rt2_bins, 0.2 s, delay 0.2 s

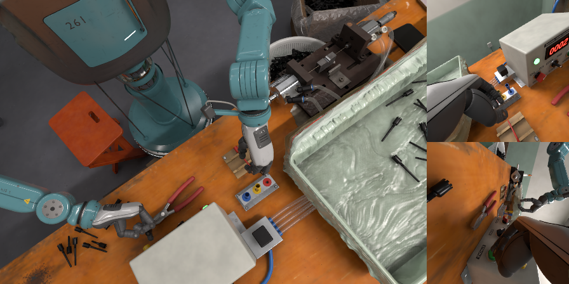R 627 -183 787, 80 5 -59, -3 100 4, 0, tips 21 44 80, 17 48 125, 6 44 74. L 610 125 839, -17 -26 -95, -98 0 18, 15, tips 15 -33 124, 21 -62 125, 4 -63 125. Camera 770 47 1448, -38 5 -93, 51 84 -16

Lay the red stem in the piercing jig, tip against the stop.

0 128 128 128 128 128 128 255 128 128 128 128 128 128 128 128 128 113 131 121 109 84 66 247 128 126 128 128 129 128 128 129 128
